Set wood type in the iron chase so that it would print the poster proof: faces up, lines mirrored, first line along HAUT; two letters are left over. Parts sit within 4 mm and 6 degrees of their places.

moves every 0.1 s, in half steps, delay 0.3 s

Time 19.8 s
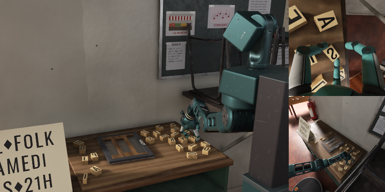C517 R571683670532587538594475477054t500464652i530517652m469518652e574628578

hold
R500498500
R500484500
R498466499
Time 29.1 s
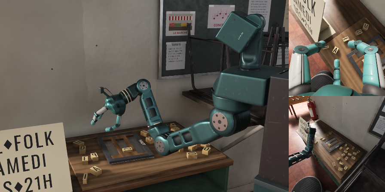C517 R450628576438577515557531576069t500457653i537521653m463521652e523640549

R508494499 B506500495
B509500477
B518499462
R497506508 B527499449
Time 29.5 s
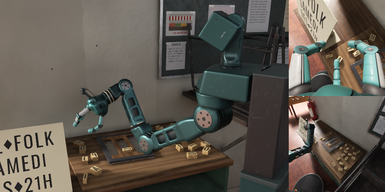C517 R432628572437577509550531581069t500457653i537521653m463521652e507640552

B532498440
R499502505500502500500 B536498433
B537498431
B536498432
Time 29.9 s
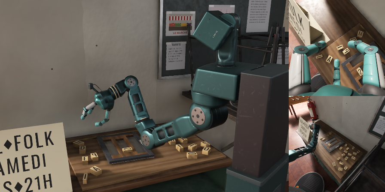C517 R437627591438577516558530576069t500457653i537521653m463521652e509640563

B534498435
B530498443
R500500497 B524499455
B516499470
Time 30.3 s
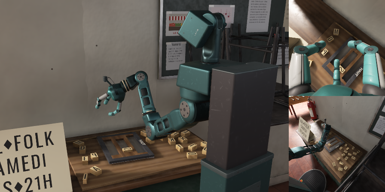C517 R449628628443577529573530562069t500457653i537521653m463521652e514640586

B508500486
R498496493500498500500
R497498495
hold
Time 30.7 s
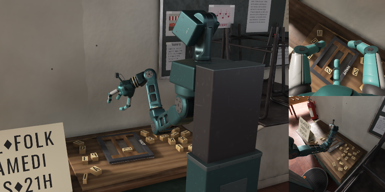C517 R461628652448577537581531551069t500457653i537521653m463521652e520640601

hold
R498508490498498499500
R492514475494496498500
R486526452490490497500
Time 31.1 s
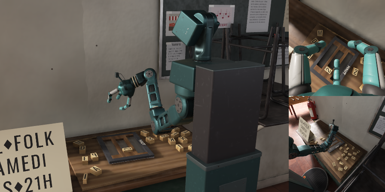C517 R461628652447577536580531551069t500457653i537521653m463521652e520640601

R482540431485486493500
R478552414481484492500
R473558402479480491500
R472560396478478492500
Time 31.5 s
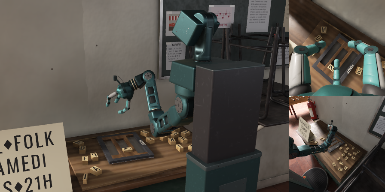C517 R459632644448580529578532553069t500457653i537521653m463521652e519642599

R472560396478480492500
R472560399476480491500
R472560399476480491500
R472560399478480492500
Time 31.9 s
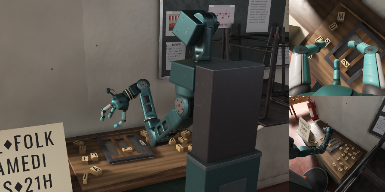C517 R455643625450586512573535559069t500457653i537521653m463521652e515651591

R472560399478480492500
R474560397477480494500
R472560399477480494500
R475556409480482493500
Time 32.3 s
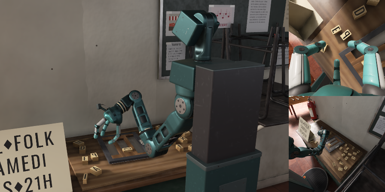C517 R448658599457589488566541563069t500457653i537521653m463521652e513658579

R479546422483486496500
R486532444487490497500
R491520467491494498500
R497510485
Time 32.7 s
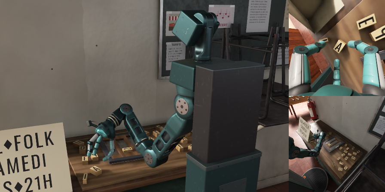C517 R444670580464588470560547565069t500457653i537521653m463521652e512664568

hold
R500498500
hold
hold
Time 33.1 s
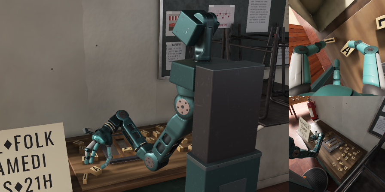C517 R442675571467587462558550565069t500457653i537521653m463521652e512666564

R500500500500498500500
hold
hold
hold
hold
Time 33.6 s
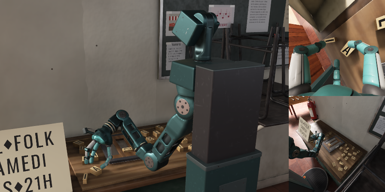C517 R442674571467587462557550565069t500457653i537521653m463521652e512666564

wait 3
R499498502501500498500
R497498503504502495500
R494500508513504487500
R490502512521504481500
R492500509516502487500
hold
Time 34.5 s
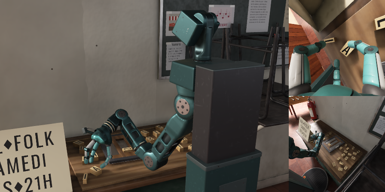C517 R442674572469588465559547566069t500457653i537521653m463521652e511666565

hold
hold
R500500500
hold
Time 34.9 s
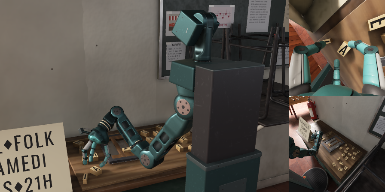C517 R440675573476593473563536569069t500457653i537521653m463521652e507664565

hold
hold
R500514500
R498528499501500498500
R500534497
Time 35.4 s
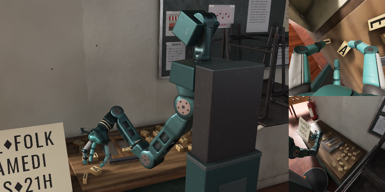C517 R440675573475593473563536569069t500457653i537521653m463521652e507664565

R500532500
R500524500
R500516500t500503500i497499500m502499500
R500508500t500509500i493496500m507496500
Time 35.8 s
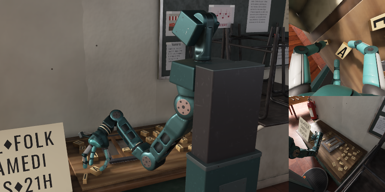C517 R440680573476594474563535569069t500457653i537521653m463521652e509665564

R500504500t500512500i490494500m510494500
Rt500502500i497499500m502499500
Rt500503499i495497499m505497499
Rt500501499
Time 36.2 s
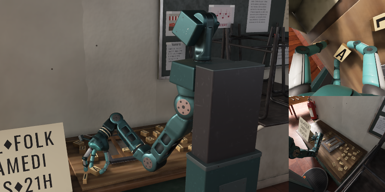C517 R440683573476594474563535569060t500463653i533519653m466519652e510666563

Rt500505499i494496499m506497499
hold
R500498500i495497499
R500484500
R500468500
R500454503503498503500
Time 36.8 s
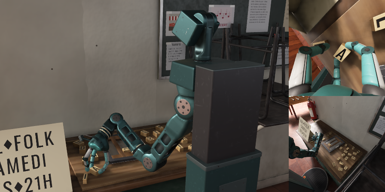C517 R440684573476594474563535569051t500470652i530517653m469518652e510666562

R502448507509494508500
R503460515523488516500
R505480525536482525500
R506488534551474535500
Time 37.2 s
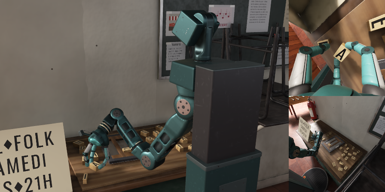C517 R440678573476594475563535570050t500470652i530517653m469518652e508665564

R505490538565468541500
R504492539575466539500
R505496541578466534500
R508500540582466527500
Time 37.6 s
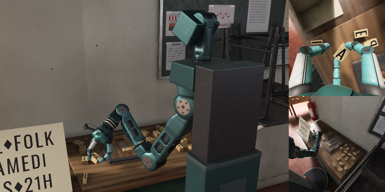C517 R441671580456590499543522588050t500470652i530517653m469518652e510666564

R509502542584466518500
R514502540586462506500
R518504541585462498500
R521504541583460488500
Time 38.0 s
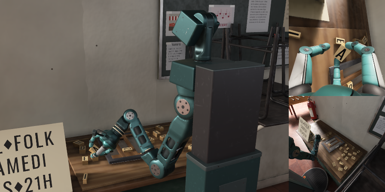C517 R441670590432566532518473595050t500470652i530517653m469518652e518671557

R522502539581458481500
R523500538577456473500
R525500536574454468500
R525498539570454462500
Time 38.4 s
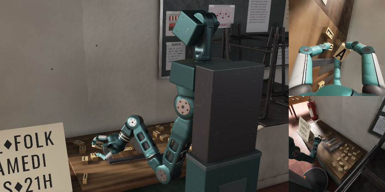C517 R445670600421543544492422562050t500470652i530517653m469518652e525674551

R526498540567454457500
R526496540564452452500
R526494540562452450500
R528492541559450448500
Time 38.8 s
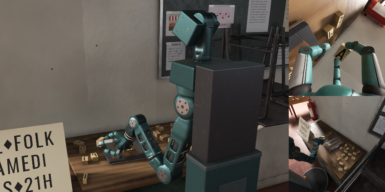C517 R450670607417539539462408512050t500470652i530517653m469518652e526674551

R529492540556450445500
R529494540553448443500
R529496537550448443500
R530500533546446442500
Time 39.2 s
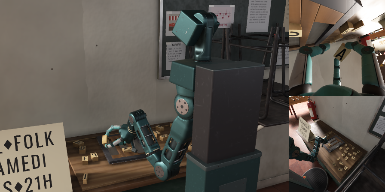C517 R456669616420553530440435454050t500470652i530517653m469518652e523673556

R530502530543444439500
R528506532540442440500
R528508532536440441500
R528508532532440443500
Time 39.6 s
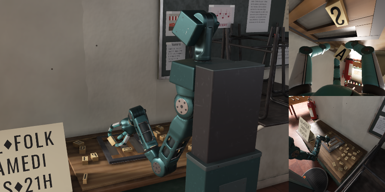C517 R463669625440576524454492412050t500470652i530517653m469518652e521671560

R528508532529444446500
R521508528525454458500
R516508521519468471500
R508508512511482483500
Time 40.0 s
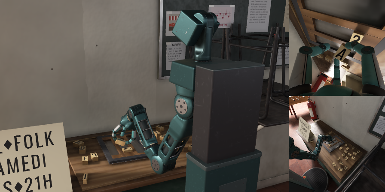C517 R470671632466591525501527404050t500470652i530517653m469518652e520670563

R505510504
hold
R500502500500500500500
hold
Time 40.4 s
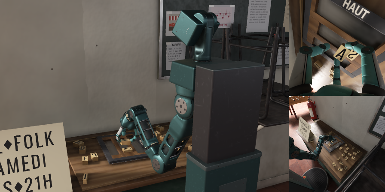C517 R473673636478593530527536410050t500470652i530517653m469518652e521669564

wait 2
R501510498497500500500
R501522498496498502500
R500526500
R502520501
